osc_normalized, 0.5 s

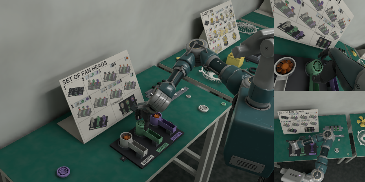R 472 -157 78, 0 -1 -100, 69 -73 1, 66, tips 15 6 124, 24 87 126, 6 87 126, -10 40 63, -22 40 56. Base. Camera 150 927 1035, 26 -78 -57, -93 -36 7

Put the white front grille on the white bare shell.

[0.015, -0.280, 0.265, 0.001, 0.001, 0.032, -0.38, 0.000, 0.000, 0.000, 0.000, 0.000, 0.000, 0.000, 0.000, 0.000, 0.001, 0.000, 0.014, 0.005, 0.000, 0.013, 0.000, 0.000, 0.000]
